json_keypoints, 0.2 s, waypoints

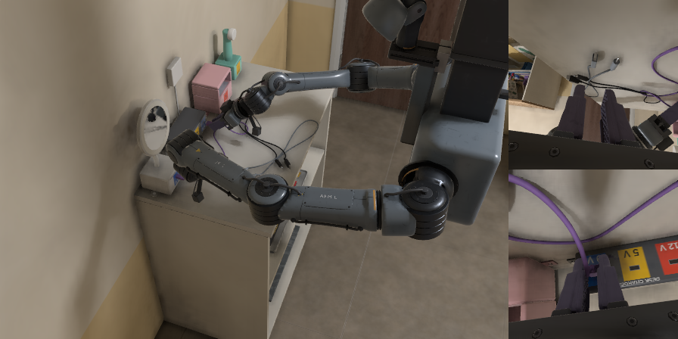R 728 -190 45, 73 0 -69, 0 100 0, 16. L 573 36 97, -31 -68 -66, 91 -41 0, 22. Base. Camera 103 1122 1345, 24 -65 -73, -94 -34 -1
{"right": {"points": [640.8, -189.8, 127.8, 727.9, -207.7, 45.3, 728.0, -171.9, 45.4]}, "left": {"points": [610.3, 118.0, 176.6, 592.7, 27.6, 96.8, 554.2, 44.9, 96.9]}, "base": [0.0, 0.0, 0.000]}

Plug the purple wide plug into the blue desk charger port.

{"right": {"points": [642.9, -189.3, 127.8, 730.1, -199.4, 45.4, 730.2, -179.3, 45.4]}, "left": {"points": [610.3, 118.2, 176.6, 592.7, 27.8, 96.9, 554.2, 45.1, 96.9]}, "base": [-0.1, 0.0, 0.000]}
